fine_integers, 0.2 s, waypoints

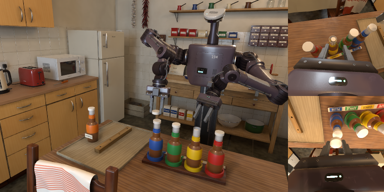R 613 -154 283, 21 1 -98, -9 100 0, 39. L 548 53 264, 64 -23 -73, -33 -94 1, 46. Base. Camera 1487 192 646, -86 -41 -29, -44 90 3
61346,-15443,28269,-1269,29271,72,3857,54838,5286,26406,27656,-4669,10852,4579,0,0,0

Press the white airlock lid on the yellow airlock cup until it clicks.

61352,-15450,28267,-1272,29282,71,2775,55343,4681,27097,28778,-4639,8883,4579,-1,-1,0
